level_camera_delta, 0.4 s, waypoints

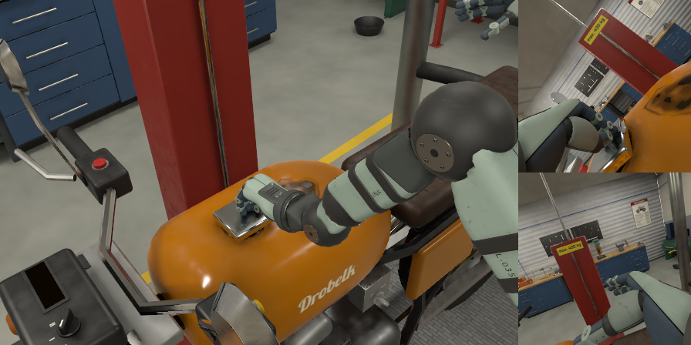R 334 383 821, -93 35 -9, -12 -6 99, 81, tips 13 -10 103, 18 89 104, 3 90 105, -11 90 102. L -50 627 656, -38 83 40, 57 56 -61, 0, tips 11 -38 102, 20 -38 104, 3 -40 105, -11 -38 102. Camera 1719, -4 64 76, 100 6 0

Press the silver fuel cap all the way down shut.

R500500500 L504463495500500499550t500536504i501462503m499462504r498461503
